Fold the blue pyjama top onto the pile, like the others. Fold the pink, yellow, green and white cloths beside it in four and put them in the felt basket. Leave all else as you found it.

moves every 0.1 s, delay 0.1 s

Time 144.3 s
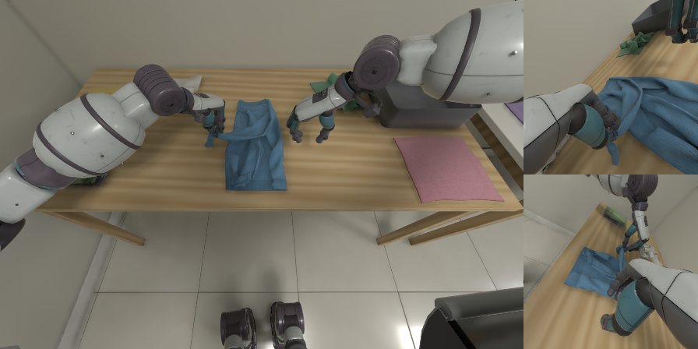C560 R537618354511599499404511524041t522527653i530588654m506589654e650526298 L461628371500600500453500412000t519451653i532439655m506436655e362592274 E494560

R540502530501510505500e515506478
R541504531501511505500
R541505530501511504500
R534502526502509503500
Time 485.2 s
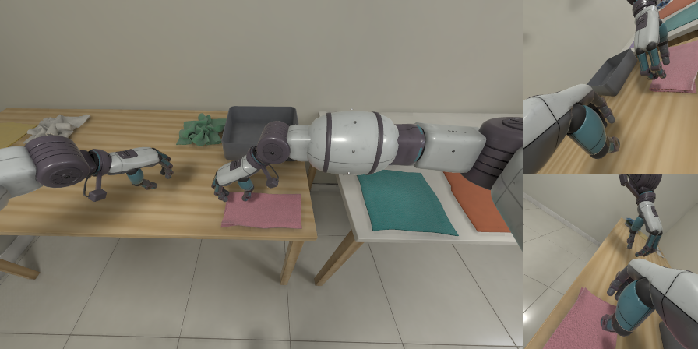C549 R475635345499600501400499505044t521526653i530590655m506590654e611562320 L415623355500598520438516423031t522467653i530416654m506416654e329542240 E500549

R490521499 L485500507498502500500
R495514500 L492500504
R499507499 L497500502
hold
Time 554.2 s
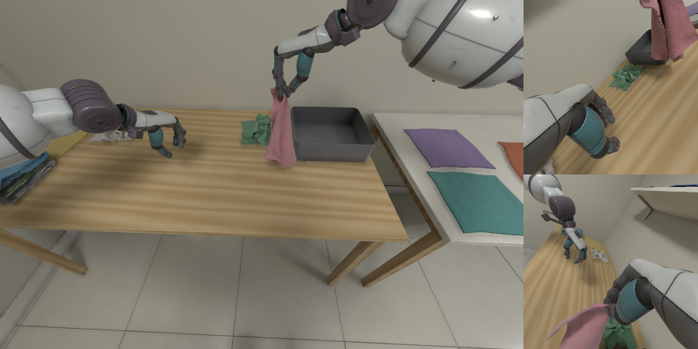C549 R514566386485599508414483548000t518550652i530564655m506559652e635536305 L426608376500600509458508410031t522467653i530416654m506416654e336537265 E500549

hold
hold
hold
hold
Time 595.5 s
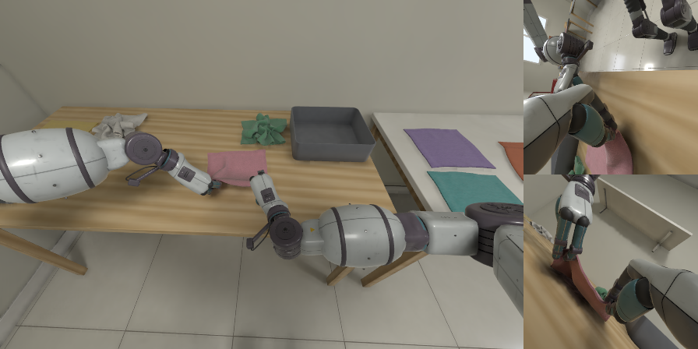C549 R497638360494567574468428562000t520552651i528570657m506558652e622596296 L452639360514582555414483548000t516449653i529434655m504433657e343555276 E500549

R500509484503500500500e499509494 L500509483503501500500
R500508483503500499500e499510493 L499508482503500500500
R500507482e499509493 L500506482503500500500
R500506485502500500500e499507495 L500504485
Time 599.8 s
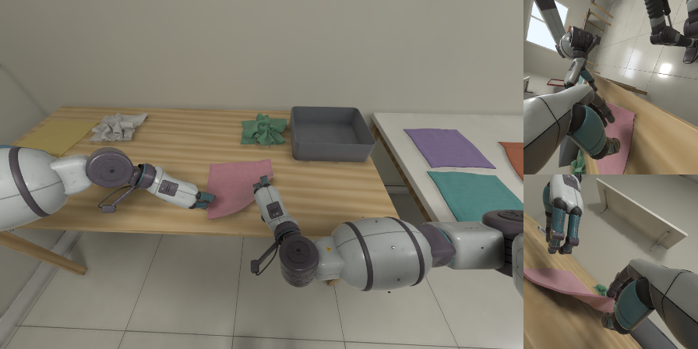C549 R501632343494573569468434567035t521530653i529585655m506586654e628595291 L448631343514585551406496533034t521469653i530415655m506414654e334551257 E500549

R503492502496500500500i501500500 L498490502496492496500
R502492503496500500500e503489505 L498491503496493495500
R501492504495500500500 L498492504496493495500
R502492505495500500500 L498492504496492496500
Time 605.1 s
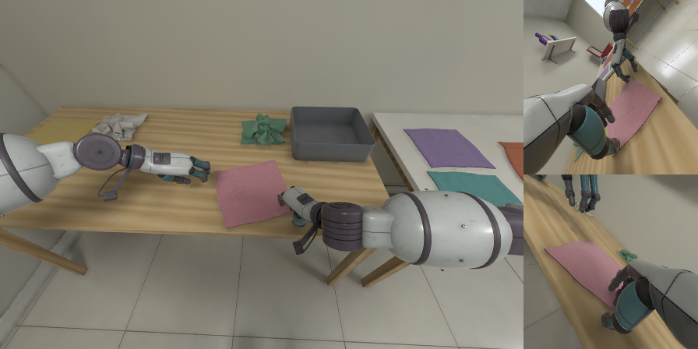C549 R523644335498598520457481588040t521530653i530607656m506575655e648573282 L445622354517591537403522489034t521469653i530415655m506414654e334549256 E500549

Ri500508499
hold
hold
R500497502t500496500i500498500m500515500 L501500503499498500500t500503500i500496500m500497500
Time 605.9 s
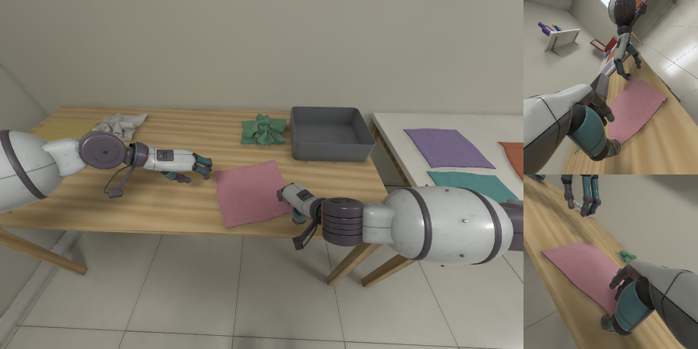C549 R522641337498598520457481588052t521527653i530610655m506589654e647572283 L446622357514593534405522479042t521473653i530411655m506411654e334549259 E500549

R498488510499500500500i500489500 L503501512495488500500
R498488511499500500500i500489500 L503501512495488500500
R498489510499500500500i500489500 L503500512495487499500
R499490510499500500500i500500499e498490507 L504501512495487499500
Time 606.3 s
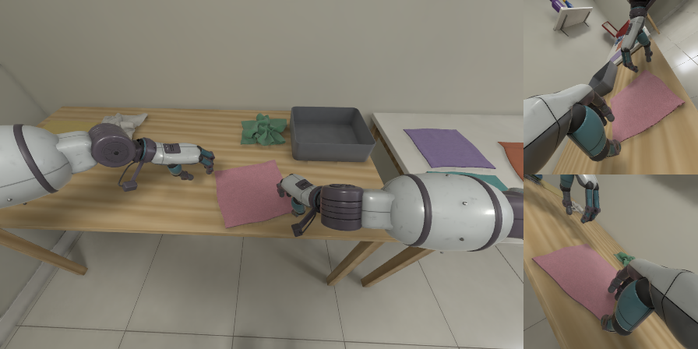C549 R521637341498598518457483589046t521527653i530597655m506589654e647569285 L447622362509596528410520460042t521473653i530411655m506410654e336548263 E500549

R498490510499500500500t501506499i500498499m500498499 L504502512495488500500
R498491511499500500500t501500500i500498500m500499500 L503502512495488500500
R498491511498500500500t500499500m500500501 L503502512495488499500
R498492511i500496501m500501501 L503502512496487499500e506501512
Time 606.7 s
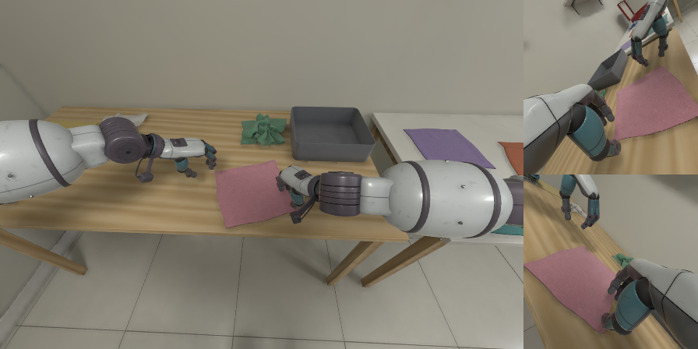C549 R521633346499599517457484589041t522529653i530593654m506588654e646565288 L448623367506598521419517443042t521473653i530411655m506410654e339549269 E500549

R498493510t500502500i500499500m500499500 L503502511496487500500e507501513
R498494510499500500500t500499501i500497500m500500499 L504502510495488500500
R498495511 L504502511495488499500
R498497511499500500500t500498500m500501500 L504503511495488499500
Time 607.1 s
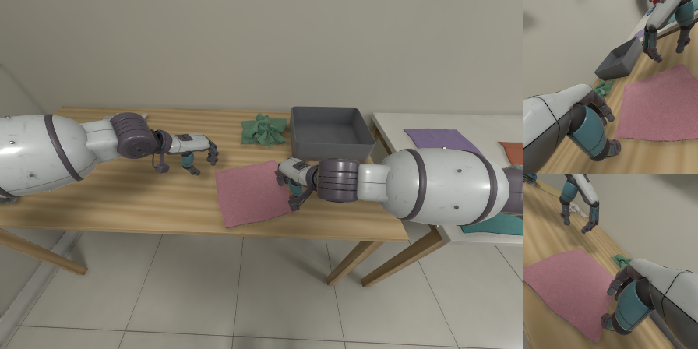C549 R520630350499599515457486589041t521528653i530590655m506588654e644563291 L449624372503599515432513428042t521473653i530411655m506410654e341550274 E500549

R498498512499500500500 L503503511495488500500
R497498517499500500500 L504503510496488500500
R495499522498500500500e491494513 L505503509498487500500
R493500527497500500500e488494516 L505504509498487500500
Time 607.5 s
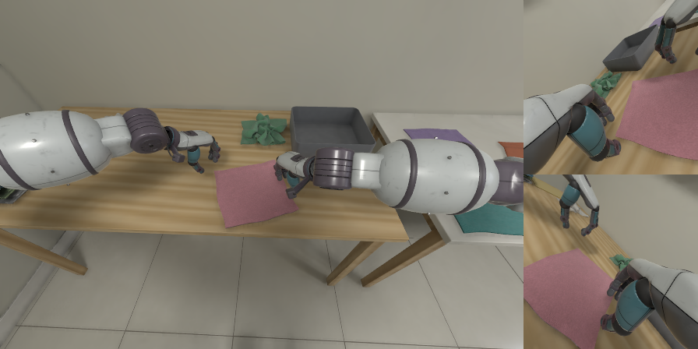C549 R518629356499599513457488589042t521526653i530589655m506589654e642563293 L451626376502600508446508416042t521473653i530411655m506410654e345553280 E500549

R492501530e486496516 L505504510499487500500
R492502532498500500500e485499516 L505505510499487500500
R491503533498500500500e484498517 L506505509499487500500
R491504533498500500500e483498518 L505506508499486501500
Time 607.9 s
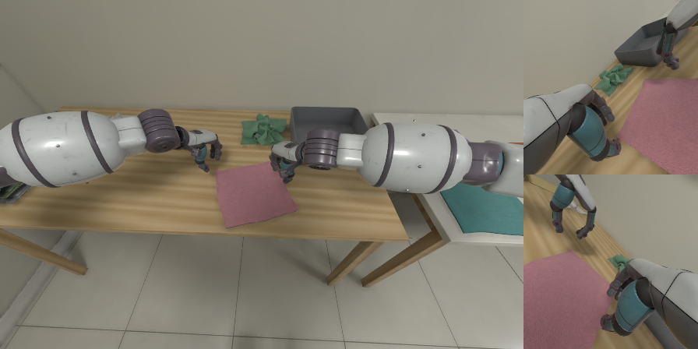C549 R515630369499600509457492590042t521526653i530589655m506589654e636561301 L453628380502600506463506407042t521473653i530411655m506410654e349556285 E500549

R490503533498499500500 L506506508499487501500
R491505532497499500500 L505509508498487500500
R492504532498500500500 L505508509499487500500
R492506530498500500500 L504510508499487500500
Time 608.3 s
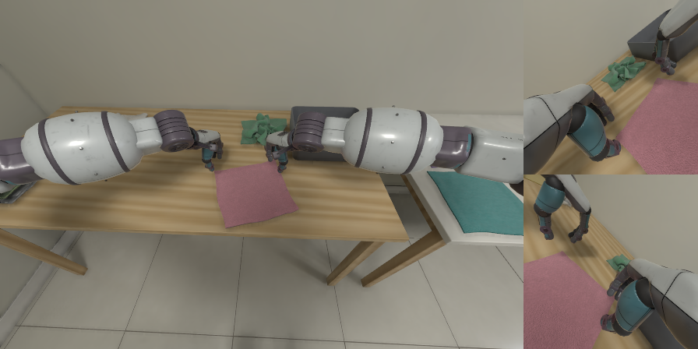C549 R511632383500600504456496590042t521526653i530589655m506589654e628560308 L455630383501600503483503402042t521473653i530411655m506410654e354559290 E500549

R493507529498500500500e482499514 L504511507499487501500e514507514
R494507527498500500500e483498513 L503512507498487501500e514506514
R495508524e485500511 L503513508499487500500e514508512
R497514520499500500500 L501517507499490500500
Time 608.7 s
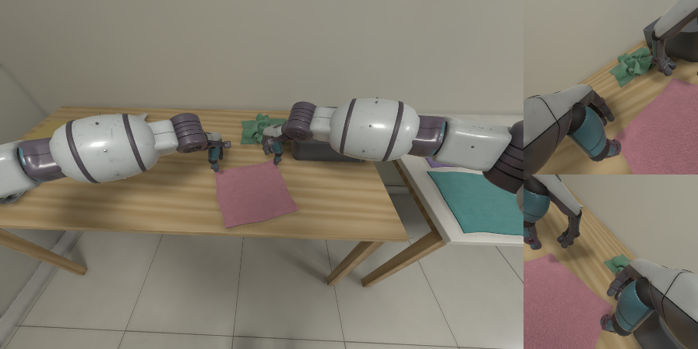C549 R508635395500600501456499590042t521526653i530589655m506589654e620560314 L457635387500600501502501400042t521473653i530411655m506410654e359563296 E500549

R498518518 L500519506499493501500
R499521513500500500500 L500519505
R500519509 L500517503
R500512504 L499510501501500500500
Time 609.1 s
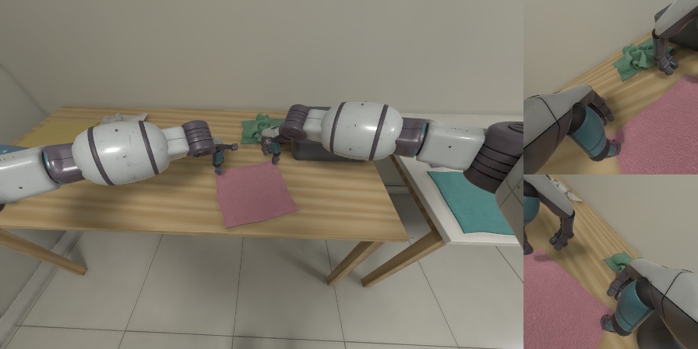C549 R507643401500600499456501590042t521526653i530589655m506589654e615563317 L457643389500600499511499401042t521473653i530411655m506410654e364567299 E500549

L500503500
hold
hold
R500503500 L501502499
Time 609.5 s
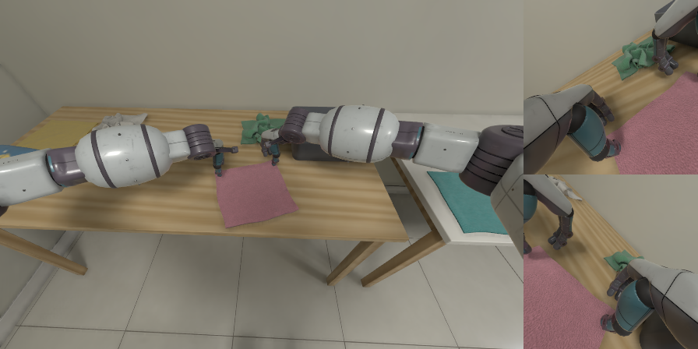C549 R507645402500600500456500590042t521526653i530589655m506589654e614564318 L457645389500600500511500401042t521473653i530411655m506410654e364569299 E500549

R499505499 L501505499
R499508497 L501508498
R499509496 L500509497
R499508497 L501508497
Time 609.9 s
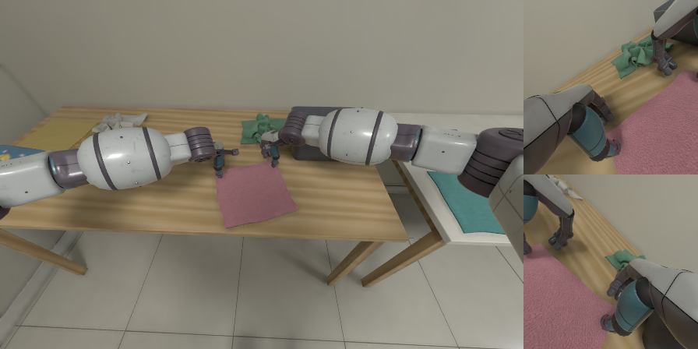C549 R507647401500600500456500590042t521526653i530589655m506589654e613566317 L457647389500600500511500401042t521473653i530411655m506410654e364570299 E500549

R499506498 L501506498
hold
hold
hold
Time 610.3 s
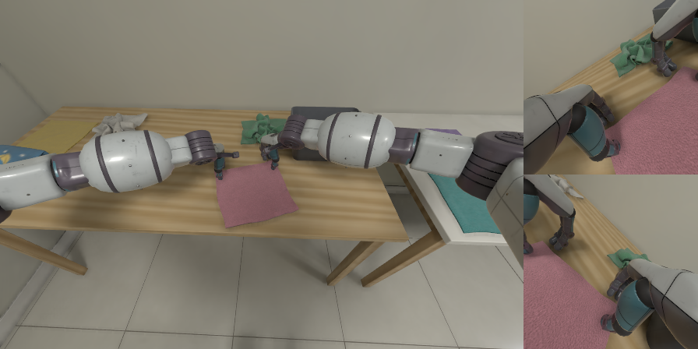C549 R506649401500600500456500590042t521527653i530589655m506589654e613567317 L457649388500600500511500401041t521472653i530411655m506410654e364571298 E500549

R500501500
hold
Lt501502500
Rt500503500i500496500m500497500 L500503499t501497500i500504500m500504500
R501501499t500505500i500494500m500495500 L500503498t501495500i500505500m500505500e500498500
R501501498i500494500 Lt501496500i500505500m500505500
R501501498t500504500i500494500m500495500 L500502498t501497500i500505500m500505500
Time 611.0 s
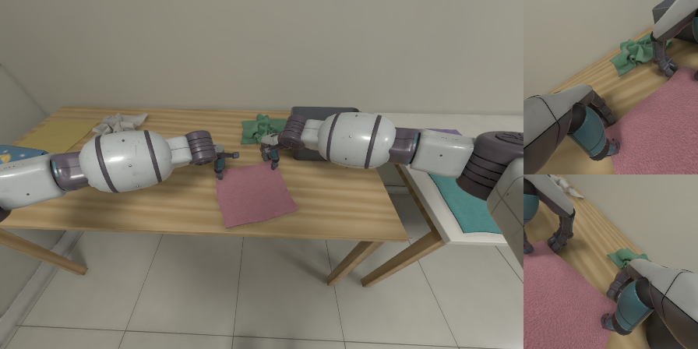C549 R507649400500600500456500590035t521530653i530585655m506586654e613568317 L457649388500600500511500401035t521470653i530415655m506414655e364571299 E500549

Rt500504500i500494500m500495500 L500503498t500497500i500505500m500505500
R501501499i500494500m500495500 L500503498t500497500i500505500m500505500
R501501499t500504500i500494500m500495500 L500502498i500505500m500505500
R501501498t500504500i500494500m500495500 L500503498t500497501i500505500m500505500
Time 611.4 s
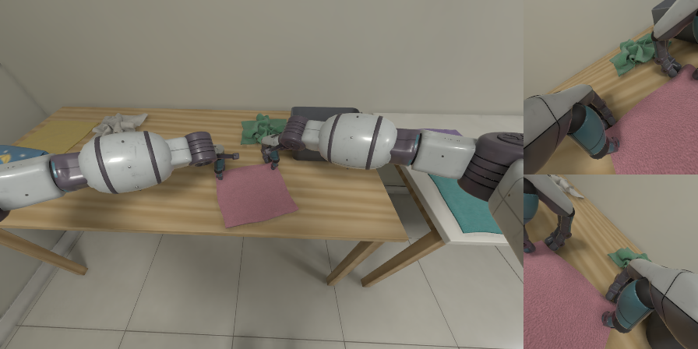C549 R507649399500600500456500590025t521534653i530578655m506580654e614568317 L457649387500600500511500401026t521466653i529421655m506420655e364571298 E500549

Rt500504500i500494500m500495500 L500503498t500497501i500506500m500505500
R501502499t500504500i500493499m500495500 L500502498t501497501i500506500m500505500
R501502499t500505500i500493499m500495500 L500503498t501495500i500506500m500505500
R501502498t500505500i500494500m500495500 L500503498t501495500i500506500m500505500
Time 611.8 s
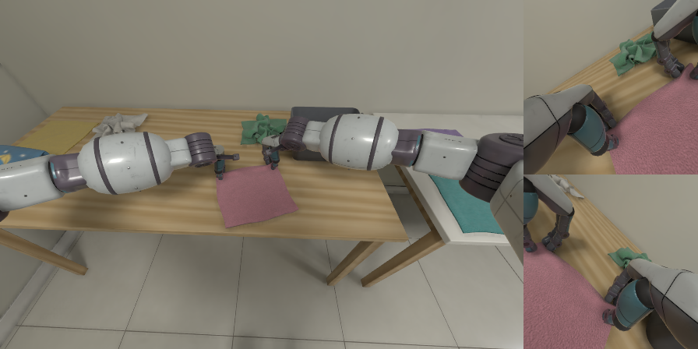C549 R507649399500600500456500590014t521538653i530570655m506574654e615568316 L458649386500600500511500401015t521462653i529427655m506426655e364571298 E500549

Rt500505500i500495500m500495500 L499503498t501494500i500506500m500505500
R501502499t500505500i500495500m500495500 L499503498t501495500i500507500m500506500
R501502499t500506500i500494499m500495500 Lt501494500i500507499m500506500
R502502499t500506500m500495500e502497500 L499503498t501493500i500507499m500506500
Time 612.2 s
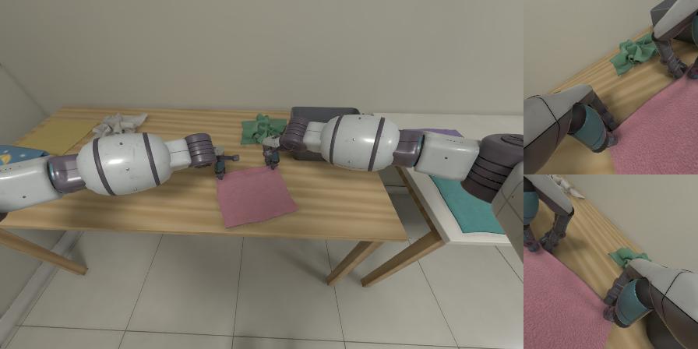C549 R508649398500600500456500590004t521542654i530565655m506568655e615568316 L458649385500600500511500401004t521457654i530434656m506433655e363571298 E500549

R502503499t500507499i500498499m500494499 L499503498t501496500m500506500
R502503498t500503499m500494499 L500504498t501492498i500508498m500503499
Rt501510497i500492497m500497498 Lt502481493i499516494m500506496
Rt502520493i499485494m500494496 Lt503471489i499522491m501509495
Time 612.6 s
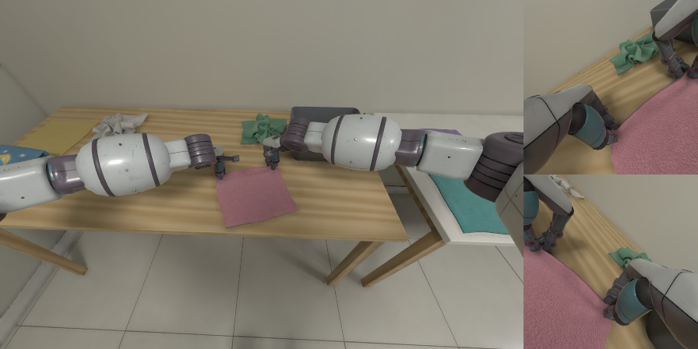C549 R508649397500600500456500590003t521543654i530566656m506565656e616567316 L458649384500600500511500401000t521455654i530435656m506437655e363571297 E500549

Rt503530489i498478492m501491495 L499504499t504468487i498522490m501510495
Rt504532488i498478491m501490495
Rm501490495
Ri492482492
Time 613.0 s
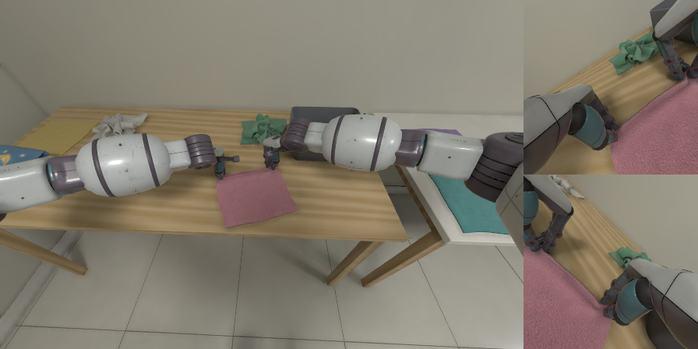C549 R508649397500600500456500590000t521544654i535562655m506565655e616567316 L458649384500600500511500401000t522454654i532437655m506439654e363571297 E500549

Ri495480491
Rt505531488 Li496521491
Rm501490495
hold
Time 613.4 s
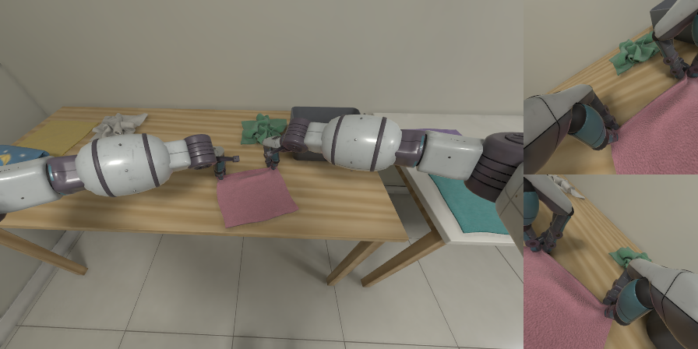C549 R508649397500600500456500590000t519545654i530564655m505565655e616567316 L458649384500600500511500401000t522454654i531437655m506440654e363571297 E500549

hold
R502498499501500500500 L501499498501500501500
R502493496503500501500 L503494496503500501500
R502486492506500501500i498478490 L506488493506500502500
R502481488507500502500 L508483490507500502500e498496500
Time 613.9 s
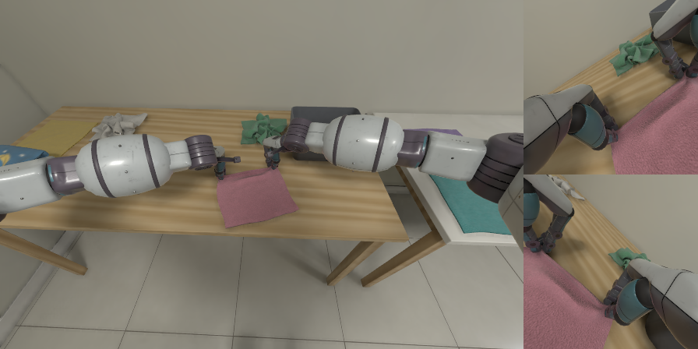C549 R508648396499600502456498590000t518545654i530564655m505565655e618567314 L459647383500600502511502401000t522455654i530438655m506440654e363571297 E500549

R503480486508500502500 L507481487508500502500
R503483485508500502500 L506482487508500503500
R504484484508500502500i496479491 L506484485507500503500
R505485483507500502500e517500485 L505485484507500503500
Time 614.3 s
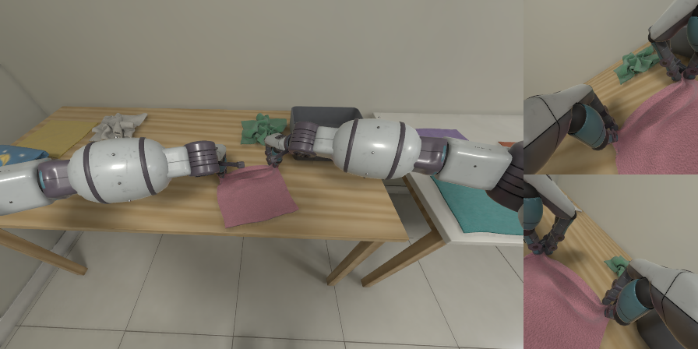C549 R509639391496599513456486589000t519545654i533563655m505565655e625567309 L461640379496599514511514402000t522455654i530438655m506440654e362570296 E500549

R506486483507500502500t506531488e517500485 L505485483508500502500
R505486483508499502500e516502484 L505486483508500502500
R505487483508499502500t507532488m502490495e515504484 L505487483507499503500
R505485485507500503500 L505485484507499503500
